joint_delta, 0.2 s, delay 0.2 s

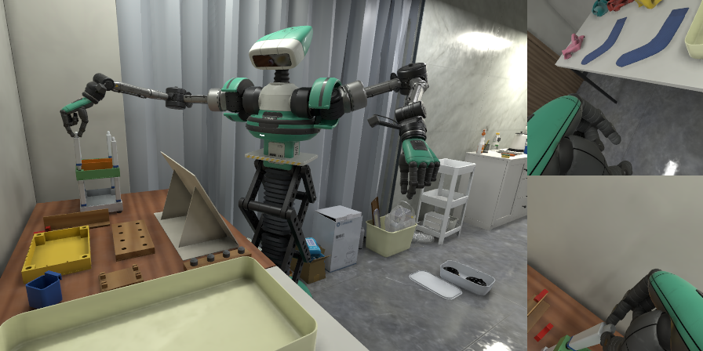R joints 83 77 -70 75 -112 64 -153, 543 -580 335, 3 -2 -100, 89 -45 3, 1, tips 15 34 124, 16 56 125, 7 45 63, -10 42 56, -22 42 51. L joints 50 122 -66 121 78 -36 40, 341 534 270, 0 -1 -100, -91 -40 0, 11, tips 15 -28 124, 16 -65 125, 6 -43 74, -10 -41 66, -21 -39 60. Torso joints 339. Base. Camera 1141 546 479, -85 -46 -25, -49 87 4

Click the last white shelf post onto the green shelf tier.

R488503496502503482501499t501513496i502488495m500500500r500500500l501499500 L500500500500500500500501i500500500m500500500r500500500l500500500 B500500500
